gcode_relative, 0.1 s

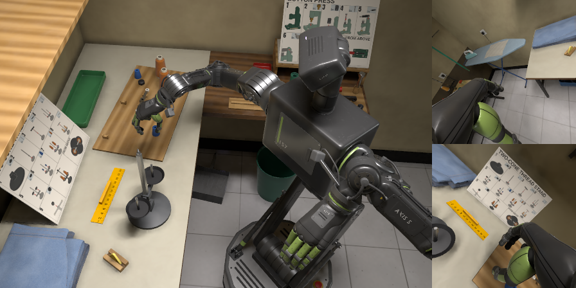R 351 -458 214, 1 0 -100, 82 -57 1, 41, tips 15 18 124, 24 74 125, 6 74 126, -10 40 66, -21 39 60. L 342 257 447, -1 -1 -100, -100 0 1, 96, tips 15 12 123, 21 -106 124, 4 -106 125, -13 -107 122, -28 -104 102. Base. Camera 793 489 1311, -41 -52 -75, -80 60 2

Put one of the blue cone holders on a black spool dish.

T1 G91 G1 X-11.6 Y-16.3 Z-13.4 A0.0 B0.3 C-1.6 S37.1
T1 M100 (middle) 0.0 -1.3 -0.1
T2 G91 G1 X-0.7 Y-0.2 Z0.2
